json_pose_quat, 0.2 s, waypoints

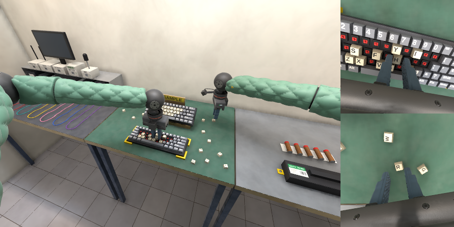R 866 -131 48, 0 0 -100, 100 5 0, 28. L 654 167 42, 0 0 -100, -17 -99 0, 19. Camera 151 15 572, 79 13 -60, 16 -99 0
{"right": {"position": [0.866, -0.131, 0.048], "rotation": [0.001, -0.689, -0.725, 0.000], "gripper": 0.028}, "left": {"position": [0.654, 0.167, 0.042], "rotation": [0.001, -0.996, 0.085, 0.001], "gripper": 0.019}}

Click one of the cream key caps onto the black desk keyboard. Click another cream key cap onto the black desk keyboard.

{"left": {"position": [0.655, 0.167, 0.048], "rotation": [0.002, -0.996, 0.084, 0.001], "gripper": 0.031}}
